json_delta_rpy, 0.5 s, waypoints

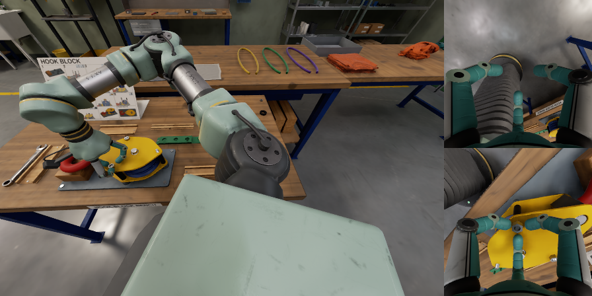R 474 -226 931, 0 0 -100, 61 -79 0, 26, tips 0 -21 133, 18 11 132, -18 10 132. L 415 410 1054, 0 -1 -100, 100 9 0, 57, tips 0 36 138, 32 -18 138, -32 -18 138. Base. Head -73 50. Camera 48 -73 1353, 18 -61 -77, -96 -29 0

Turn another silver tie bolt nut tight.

{"right": {"position": {"x": 0.8, "y": 0.2, "z": 0.1}, "rotation": {"roll": 0.0, "pitch": 0.1, "yaw": 26.5}, "thumb": {"thumb_x": 0.0, "thumb_y": 0.1, "thumb_z": 0.0}, "index": {"index_x": 0.5, "index_y": -0.3, "index_z": 0.0}, "middle": {"middle_x": -0.1, "middle_y": 0.1, "middle_z": -0.1}}, "left": {"position": {"x": 0.1, "y": -0.5, "z": 0.1}, "thumb": {"thumb_x": 0.0, "thumb_y": 0.0, "thumb_z": 0.1}, "index": {"index_x": 0.0, "index_y": -0.1, "index_z": 0.1}, "middle": {"middle_x": -0.6, "middle_y": 0.1, "middle_z": 0.2}}, "base": {"forward": 0.2, "left": 0.0, "turn_left": 0.0}, "head": {"pan": 0.9, "tilt": -0.2}}
